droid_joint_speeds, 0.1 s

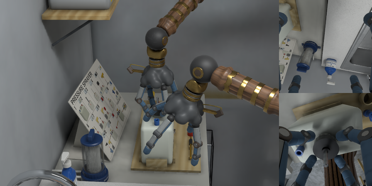R joints -18 79 -111 62 90 -67 -153, 586 300 218, 0 -1 -100, -58 -81 1, 68, tips 0 -43 179, 43 0 178, 0 44 179, -44 0 179. L joints -49 -51 69 132 44 -81 -10, 403 543 268, 36 5 -93, -91 23 -34, 195, tips 0 110 179, 110 0 179, 0 -110 179, -110 0 179. Torso joints 637. Base. Camera -191 1672 1084, 47 -76 -45, -86 -52 -3

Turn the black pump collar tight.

[0.03, -0.02, 0.02, 0.00, 0.02, 0.02, -0.05, 0.70, 0.000, 0.015, 0.000, -0.015, 0.000, 0.000, 0.000, -0.020, 0.000, 0.015, 0.000, 0.000, 0.00, 0.00, 0.00, 0.00, 0.00, 0.00, 0.00, 0.00, 0.000, 0.000, 0.000, 0.000, 0.000, 0.000, 0.000, 0.000, 0.000, 0.000, 0.000, 0.000, 0.000, 0.000, 0.000, 0.00]
